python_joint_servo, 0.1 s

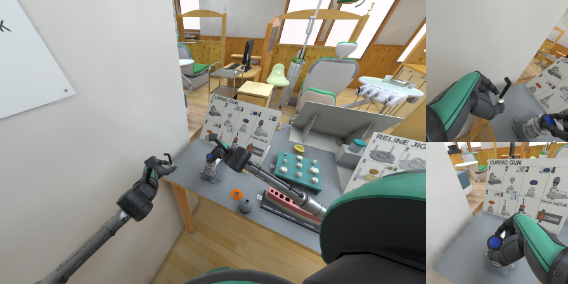R joints 7 38 -25 119 4 -63 98, 503 -174 149, 43 48 -76, 74 -67 0, 22, tips 15 20 124, 15 70 126, 7 43 69, -9 40 61, -21 40 55. L joints 22 34 -54 118 -11 -58 122, 479 1 179, 44 -70 -57, -85 -53 -1, 9, tips 15 -30 124, 15 -65 125, 7 -45 65, -10 -42 58, -22 -41 53. Torso joints 394. Base. Head -20 40. Camera 86 -29 611, 71 -26 -65, -34 -94 0
right.servo_j([0.119, 0.657, -0.444, 2.076, 0.062, -1.099, 1.712])
right.gripper.move(0.022)
right.move_thumb(0.015, 0.020, 0.124)
right.move_index(0.015, 0.070, 0.126)
right.move_middle(0.007, 0.043, 0.069)
right.move_ring(-0.009, 0.040, 0.061)
right.move_little(-0.021, 0.040, 0.055)
left.servo_j([0.383, 0.589, -0.934, 2.068, -0.190, -1.007, 2.134])
left.gripper.move(0.009)
left.move_thumb(0.015, -0.030, 0.124)
left.move_index(0.015, -0.065, 0.125)
left.move_middle(0.007, -0.045, 0.065)
left.move_ring(-0.010, -0.042, 0.058)
left.move_little(-0.022, -0.041, 0.053)
torso.move(0.394)
base.move(0.000, 0.000, 0.000)
head.move(-0.349, 0.699)

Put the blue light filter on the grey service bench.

right.servo_j([0.120, 0.657, -0.443, 2.078, 0.064, -1.102, 1.711])
right.gripper.move(0.007)
right.move_thumb(0.015, 0.032, 0.122)
right.move_index(0.016, 0.059, 0.123)
right.move_middle(0.007, 0.043, 0.067)
right.move_ring(-0.010, 0.040, 0.059)
right.move_little(-0.021, 0.040, 0.053)
left.gripper.move(0.000)
left.move_thumb(0.015, -0.037, 0.123)
left.move_index(0.016, -0.059, 0.124)
left.move_middle(0.007, -0.045, 0.064)
left.move_little(-0.021, -0.041, 0.053)
